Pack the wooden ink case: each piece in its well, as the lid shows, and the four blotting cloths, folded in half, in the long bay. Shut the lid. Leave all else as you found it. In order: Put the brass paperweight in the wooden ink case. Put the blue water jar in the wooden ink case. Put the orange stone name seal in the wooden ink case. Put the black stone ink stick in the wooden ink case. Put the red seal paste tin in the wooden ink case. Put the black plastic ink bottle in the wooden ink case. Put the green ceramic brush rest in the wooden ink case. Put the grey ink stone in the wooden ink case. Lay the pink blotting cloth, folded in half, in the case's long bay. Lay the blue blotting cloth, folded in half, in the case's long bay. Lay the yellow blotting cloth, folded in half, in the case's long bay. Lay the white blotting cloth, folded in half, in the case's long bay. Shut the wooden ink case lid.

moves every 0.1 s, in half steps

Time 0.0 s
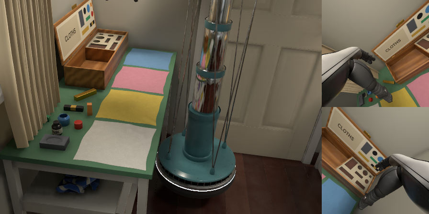C531 R474606702500600500400500506096t515488623i521606624m504606625e569540707 L464592606500600500600500494096t515512623i521394624m504394625e545539558

hold
B501502503
B502506512
B503511524
B505517535
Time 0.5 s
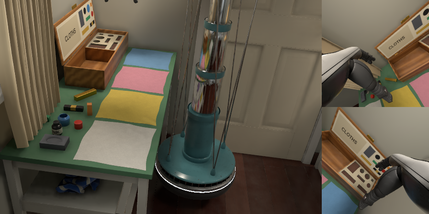C531 R470606694500600500400500501096t515488623i521606624m504606625e565540705 L464592598500600500600500499096t515512623i521394624m504394625e547539554

B507522546
B508526555
B509530563
B510533568
B510535573
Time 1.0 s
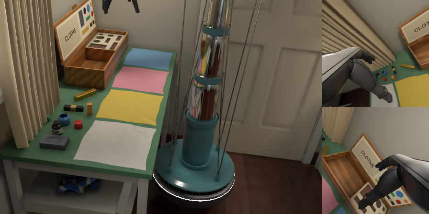C531 R452606652500600500403500478096t515488623i521606624m504606625e544540686 L469592557500600500597500522096t515512623i521394624m504394625e559539535

B510536575
B510536576
B509536574
B509534571
B509531566
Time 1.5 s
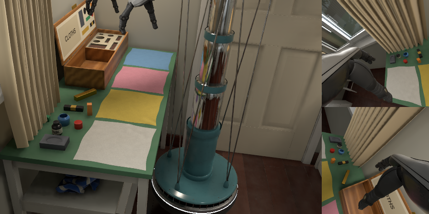C531 R446606602500600500412500453096t515488623i521606624m504606625e524540655 L487592515500600500588500547096t515512623i521394624m504394625e581539515

B508528559
B507524550
B506520541
B505514531
B503509519
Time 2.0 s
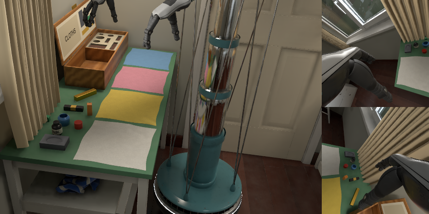C531 R450606565500600500422500437096t515488623i521606624m504606625e516540633 L506592487500600501578500563096t515512623i521394624m504394625e598539506

hold
hold
hold
hold
hold
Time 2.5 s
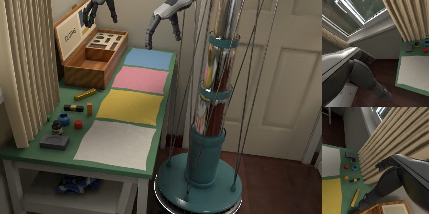C531 R450606565500600500422500437096t515488623i521606624m504606625e516540632 L506592487500600500578500563096t515512623i521394624m504394625e599539506

hold
hold
hold
hold
R500506500 L500506500e499508506
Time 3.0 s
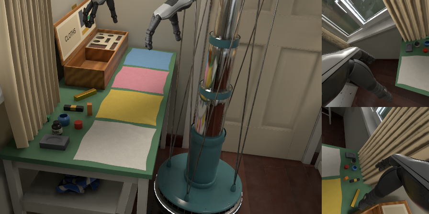C531 R450606565500600500422500437096t515488623i521606624m504606625e516540632 L506592487500600500578500563096t515512623i521394624m504394625e599539505

R500516498e500516500 L500516500e500520514
R500528500e500528500 L500528500e499534518
R500538500e500538500 L500538500e499542518
R500548500e500542498 L500550500e499546518
R500554500e501544496 L500554500e497546518
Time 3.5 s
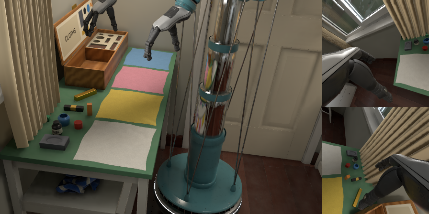C531 R450616565500600500422500437096t515488623i521606624m504606625e516548632 L506602487500600500578500563096t515512623i521394624m504394625e598548510

R500548500e500542498 L500548498e498546514
R500542500e500542500 L500542500e498544510
R500542500e500542500 L500542500e499544508
R500544500e500542500 L500544500e498544510
R500542500e500542500 L500542500e499544508
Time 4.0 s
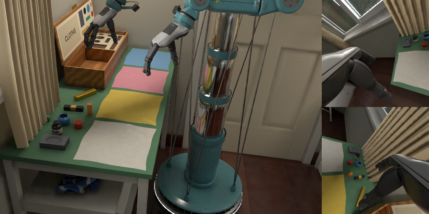C531 R450628564500600500422500437096t515488623i521606624m504606625e515559631 L506614487500600500578500563096t515512623i521394624m504394625e598559513

R500540500e500542500 L500540500e499544508
R500540500e502542500 L500538500e499544508
R500542500e500542500 L500540502e499544508
R500542500e500542500 L500542502e499544508
R500542500e500542500 L500542500e499544508
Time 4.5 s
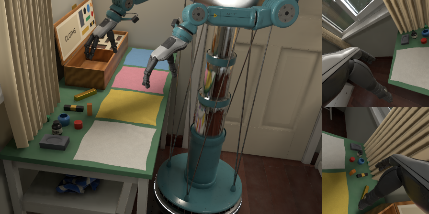C531 R450638564500600500422500437096t515488623i521606624m504606625e516570631 L506623487500600500578500563096t515512623i521394624m504394625e597571515

R500542500e500542500 L500544498e499544508
R500542500e500542500 L500544500e499544508
R500540500e500542500 L502542502e498544510
R500540500e502542500 L500540500e498544510
R500540500e502542500 L500538500e498544510
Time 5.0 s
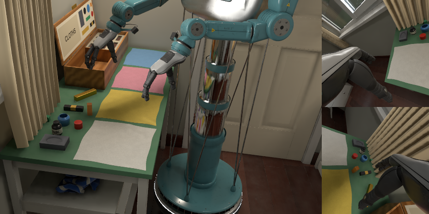C531 R450650564500600500422500437096t515488623i521606624m504606625e516581631 L506636487500600500578500563096t515512623i521394624m504394625e597582517

R500532500e501542504 L500532500e498544512
R500522500e501534504 L500522500e498536512
Le496518510
hold
hold
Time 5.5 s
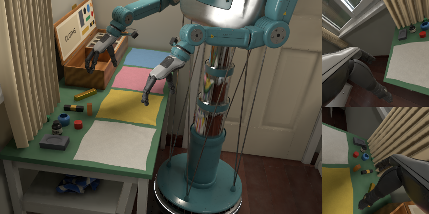C531 R450653565500600500422500437096t515488623i521606624m504606625e516588632 L506639487500600500578500563096t515512623i521394624m504394625e596589519

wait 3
R500500500
L500500500
Re500508502 Le500508502
R500500500
Re501516506 L500500500e500518500
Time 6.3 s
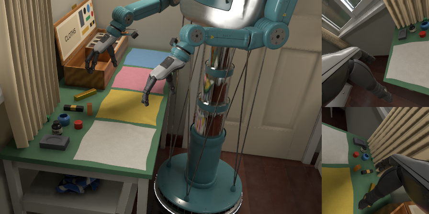C531 R450653564500600500422500437096t515488623i521606624m504606625e516589632 L506639487500600500578500563096t515512623i521394624m504394625e596591519

Re501520506 Le500522498
R500500500e501526506 Le500526498
Re499526506 L500498500e498526498
Re499528508 Le498530498
Re499532508 Le496534497
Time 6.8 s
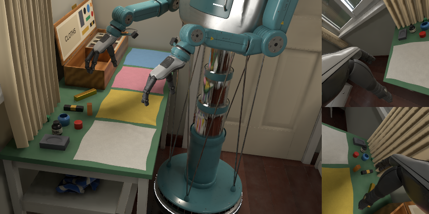C531 R450653564500600500422500437096t515488623i521606624m504606625e516596634 L506639487500600500578500563096t515512623i521394624m504394625e596597519

Re499534508 Le494536497
R500498500e497536508 Le492538497
Re495538505 Le492540497
Re495540505 Le490542496
Re493540505 Le489542494
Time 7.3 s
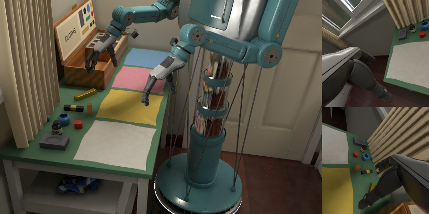C531 R450653564500600500422500437096t515488623i521606624m504606625e515605635 L506639487500600500578500563096t515512623i521394624m504394625e595607518

Re493540503 Le487542494
Re491540503 Le487542494
Re490540502 Le485542496
Re490540500 Le483542495
Re490540498 Le481540493
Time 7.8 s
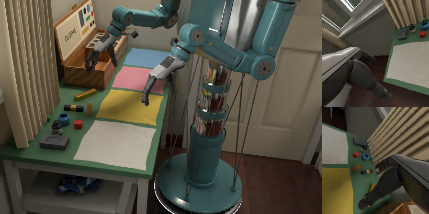C531 R450653564500600500422500437096t515488623i521606624m504606625e513616636 L506639487500600500578500563096t515512623i521394624m504394625e591618517

Re488540498 Le481540493
Re486540498 Le479540493
Re484540498 Le477540490
Re484540498 Le475540490
Re485540496 Le473538492
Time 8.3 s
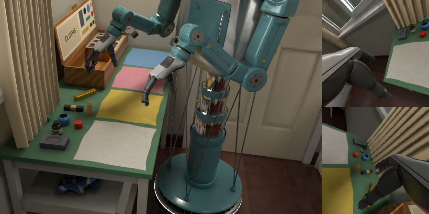C531 R450653564500600500422500437096t515488623i521606624m504606625e509627636 L506639487500600500578500563096t515512623i521394624m504394625e586629515

R500502500e483540493 Le473538492
Re481540493 Le471538489
Re479540493 Le470538487
Re479538491 Le471534489
Re483530491 Le475526492
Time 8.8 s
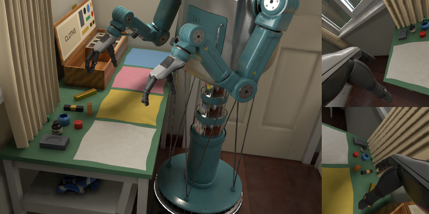C531 R450653564500600500422500437096t515488623i521606624m504606625e504637634 L506639487500600500578500563096t515512623i521394624m504394625e579639512

Re487524494 L500502500e481520493
R500502500e489518494 L500502500e485516494
Re490516496 Le486514496
hold
Re494508497 L500502500e494508497
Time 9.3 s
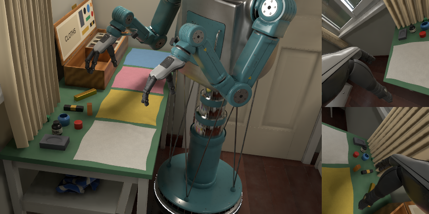C531 R450653565500600500422500437096t515488623i521606624m504606625e502642633 L506639487500600500578500563096t515512623i521394624m504394625e575643511

hold
hold
hold
hold
R498504502500504500500t500503501i500497501m500497500
R493506503500510500500t500508501i500492501m500491500
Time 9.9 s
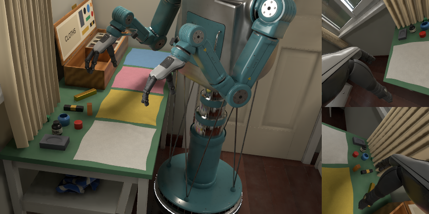C531 R449654565500600500421500439096t515489623i521604625m504605625e501643632 L506639487500600500578500563096t515512623i521394624m504394625e574643510

R489508504500516500500t500512501i500489501m500488500
R487508506500520500500t500512500i500488500m500488500
R485510508500526500500t500511500i500489500m500488500
R483512507500530500500t500512500i500489500m500488500
R480514509500532500500t500514500i500488500m500488500
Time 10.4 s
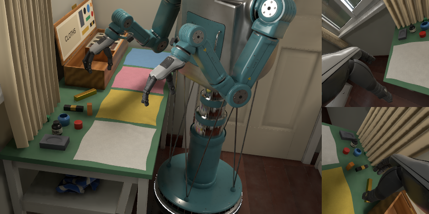C531 R446656566500600500411500455067t515505624i521587626m504588625e504644629 L506639487500600500578500563096t515512623i521394624m504394625e574643510

R478514509500532500500t500513500i500489500m500488500
R478514509502532500500t500501500i500499500m500499500
R480514509502532500500t500507499i500495499m500497499
R480514509500534502500t500499500i500497500m500498500
R480512509500534502500t500503500i500495500m500495500
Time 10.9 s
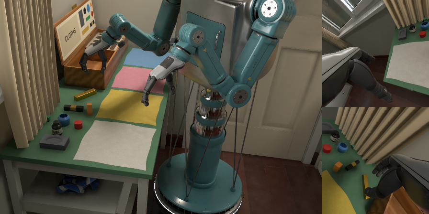C531 R440660569500600500401500487045t515517624i521576625m504578625e506645622 L506639487500600500578500563096t515512623i521394624m504394625e574643510

R480512509500532500500t500502500m500496500e492500487
R480514509500532500500t501511498i500493499e480496497
R478514509502532500500t500501500i500499500e483498491
R480514509500532500500t500505500i500496500m500498500e491500480
R481512507500532500500t499496501i500503500m500499500e488498484
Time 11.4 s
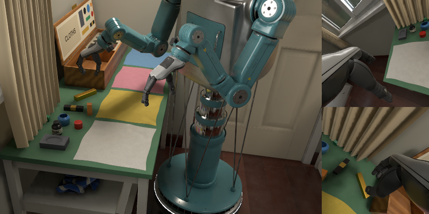C531 R434663571500600500401500516036t515522624i521572625m504574625e503645618 L506639487500600500578500563096t515512623i521394624m504394625e574643510

R480514509500532500500i500502500e481494491
R480516511502532500500m500501500e484496487
R482522509500532500500t500499500e493500479
R485530508500532500500
R486536510500532500500
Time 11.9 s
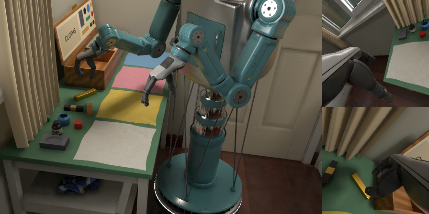C531 R430669574500600500410500544040t515519624i521574625m504575625e500645614 L506639487500600500578500563096t515512623i521394624m504394625e574643510

R488546510500532500500
R491552509500530502500
R493548507502526502500
R495540507502522500500
R497528506500516500500
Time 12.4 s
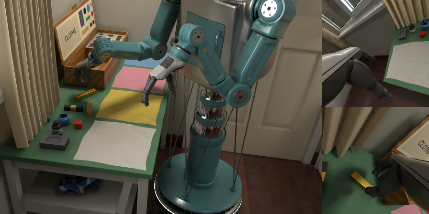C531 R428681576500600500424500565040t515519624i521574625m504575625e501645608 L506639487500600500578500563096t515512623i521394624m504394625e574643510

R497518504500510500500
hold
R500502500500502500500
hold
hold
hold
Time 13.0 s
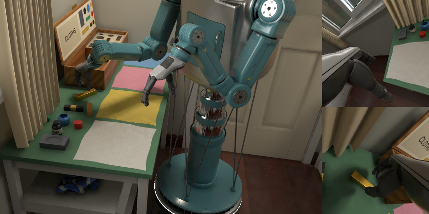C531 R427682576500600500426500567040t515519624i521574625m504575625e501645607 L506639487500600500578500563096t515512623i521394624m504394625e574643510

R500504500
R500508500
R500510500e499500508
R500510500e496500512
R500512500e496500512
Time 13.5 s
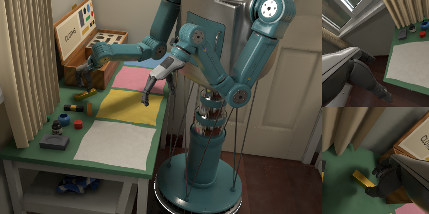C531 R427684576500600500426500567040t515519624i521574625m504575625e501645608 L506639487500600500578500563096t515512623i521394624m504394625e574643510

R502512500e499500508
R502512500e499500508
R500512500e499500506
R500512500e499500506
R500512500e499498508
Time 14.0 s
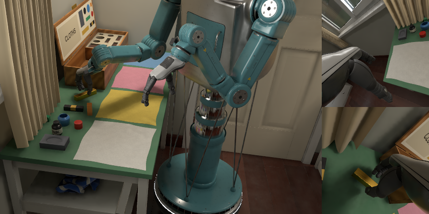C531 R428687576500600500426500567040t515519624i521574625m504575625e500645609 L506639487500600500578500563096t515512623i521394624m504394625e574643510

R502512500e499498508
R500512500e496500510
R500512500500500502500e496500510
R500508500e494498511
R502506500e495498509
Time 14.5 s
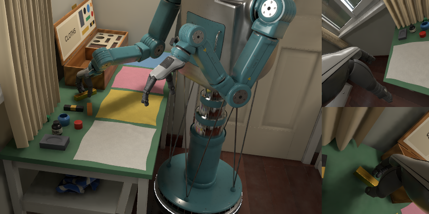C531 R428690576499600500426499567040t515519624i521574625m504575625e499644611 L506639487500600500578500563096t515512623i521394624m504394625e574643510

hold
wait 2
Rt500504500i500497500m500497500
Rt500505500i500496500m500496500
Ri500495500m500496500
Rt500504500i500496500m500496500
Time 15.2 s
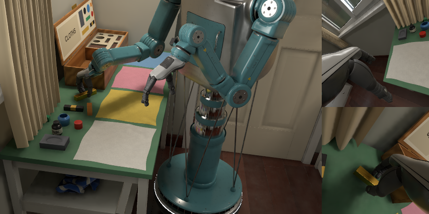C531 R428691576499600500426499567032t515524624i521571625m504571625e499644612 L506639487500600500578500563096t515512623i521394624m504394625e574643510

Rt500504500i500496500m500496500
Ri500496500m500496500
Rt500504500i500496500m500496500
Rt500504500i500496500m500496500
Rt500504500i500496500m500496500
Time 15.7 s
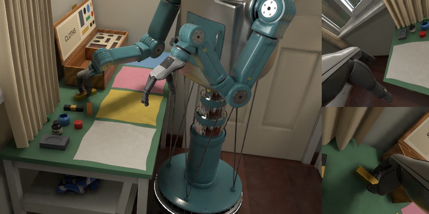C531 R428691576499600500426499567021t515529624i521565625m504566625e499644612 L506639487500600500578500563096t515512623i521394624m504394625e574643510

Rt500504500i501500500m500496500
Rt500501500i500498500m500499500
Rt501513496i499491497m500496498
Rt502524491i499483494m500493497
Rt503529487i499480492m500490495
Rt503528488
Rt503528488i499480492m501489496
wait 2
R498490500
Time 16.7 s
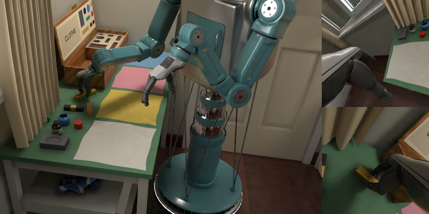C531 R428691576499600500426499567016t516532624i522563625m505563625e499644612 L506639487500600500578500563096t515512623i521394624m504394625e574643510

R498476500498498500500e488496512
R498458498498496500500e485494516
R500444498500494500500
R500430498500492500500
R498420498500492498500
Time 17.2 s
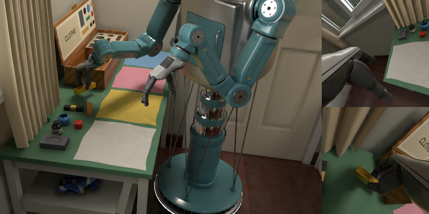C531 R428680576500600499423500564016t516532624i522563625m505564625e496643614 L506639487500600500578500563096t515512623i521394624m504394625e574643510

R498418498500492498500
R500422500500492500500
R500432510500492500500
R503442521500492500500
R504458539500490500500e490494539
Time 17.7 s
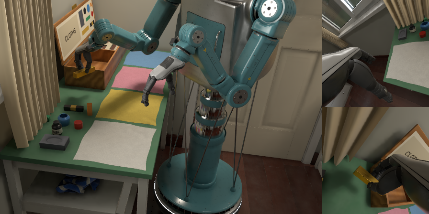C531 R428661578500600499419500558016t516532624i522563625m505564625e492641616 L506639487500600500578500563096t515512623i521394624m504394625e574643510

R506474554500490498500
R508486566502490498500
R509494572502490500500
R510498578500490500500
R510498578500490500500
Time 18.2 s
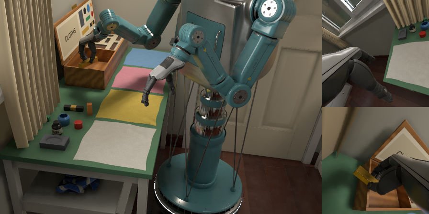C531 R430658595501600500413501550016t516532624i522563625m505564625e495641632 L506639487500600500578500563096t515512623i521394624m504394625e574643510

R510498578500490500500
R510498578500490500500
R510498578502490500500e541480573
R510496578502490500500
R508496578500490500500
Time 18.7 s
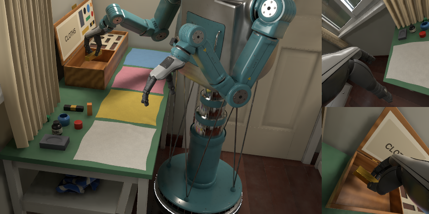C531 R432658616500600500409500542016t516532624i522563625m505564625e506636651 L506639487500600500578500563096t515512623i521394624m504394625e574643510

R510498578500490500500
R510498577502488500500
R512498577502488500500
R512500577500490500500
R514500577500492500500
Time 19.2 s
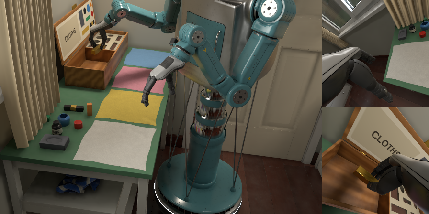C531 R435659636501600500405501532016t516532624i522563625m505564625e519630663 L506639487500600500578500563096t515512623i521394624m504394625e574643510

R516500577500492500500
R518500578500490502500e552466532
R520502576502490500500t504528488m500489495
R520502576502490500500
R520502576500490500500
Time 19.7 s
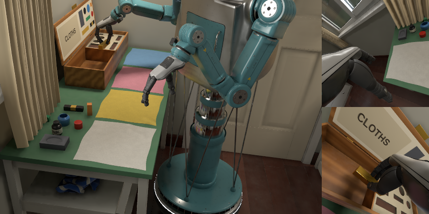C531 R439660656500600500403500523016t516532624i522563625m505563625e532622671 L506639487500600500578500563096t515512623i521394624m504394625e574643510

R520502576500492500500
R520502576500492500500
R519502576500490500500
R519504574500490500500
R519508570502492500500e515480508
